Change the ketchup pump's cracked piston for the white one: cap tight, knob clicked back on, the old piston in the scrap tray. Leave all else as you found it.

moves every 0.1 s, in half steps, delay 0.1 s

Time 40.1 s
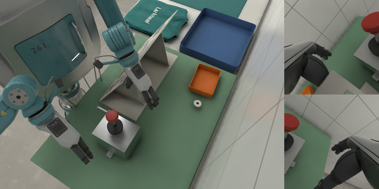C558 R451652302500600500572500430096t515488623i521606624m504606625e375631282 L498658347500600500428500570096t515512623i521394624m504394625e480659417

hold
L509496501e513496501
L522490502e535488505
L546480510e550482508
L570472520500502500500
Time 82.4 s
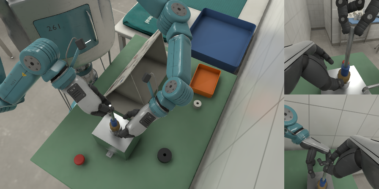C558 R476634323542588521545500411000t516537624i518556626m506545563e388639333 L483660320441576526540500592029t515484624i515423625m506457574e526620400

L479528511t500499500
L476530512
L480528511i500501500
L483522510t500497500i500503500e503504505
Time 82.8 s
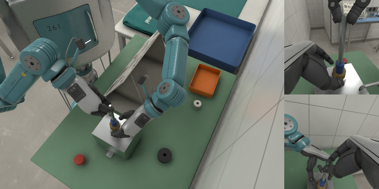C558 R476634323542588521545500411000t516537624i518556626m506545563e388639333 L478666322441576526540500592028t515483624i515423625m506457574e526623401

Rt505514495 L490512506t500491500i500508500e501500502
L496504501t500488500i500512500
Lt500499500i500502500
L500502500t500495499i500505499m500500499
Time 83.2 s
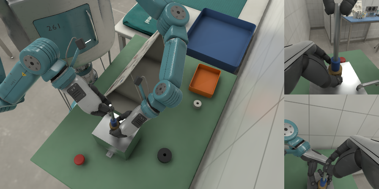C558 R476634323542588521545499411000t517537624i518556626m506545563e388639333 L477668323441576526540500592017t515476625i515431626m506457574e526624402

Lt500489497i501510497m500500497
Lt501485496i502514496
Lt500491498i501508498m500500497
Lt500490498i501511498m500500497
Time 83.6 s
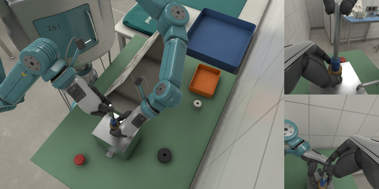C558 R476634323542588521545499411000t517536624i518556626m506545563e388639333 L477668323441576526540500592015t516474624i516432625m506457571e526624402

Lm500500497
Lm500500497
Lt500489497m500500497
R500506500 Lt501487497i502513497m500500497
R499516502 Lt501486497i502515496m500500497
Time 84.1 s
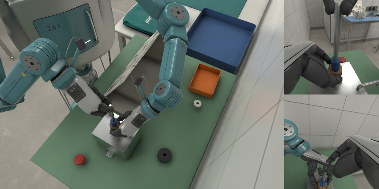C558 R476634323542588521545499411000t517536624i518556626m506545563e388639333 L477668323441576526540500592015t515474624i515432625m506457567e526624402

R499536502 Lm500500497
R498556499 Lt501486497m500499498
R498566499 Lt501485496i502516495m500499498
R500562500 Lm500499499
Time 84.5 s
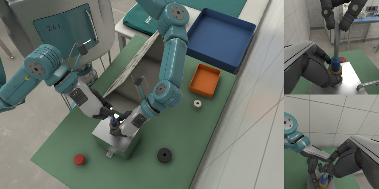C558 R476641323542588521545499411000t517536624i518556626m506545563e385643335 L477668323441576526540500592015t516474624i515432625m506456564e526624402

R502546501 Lm500499499
R500530500 Li502516496
R499518502t501507498i500493498
R501510502t500499500i500499500
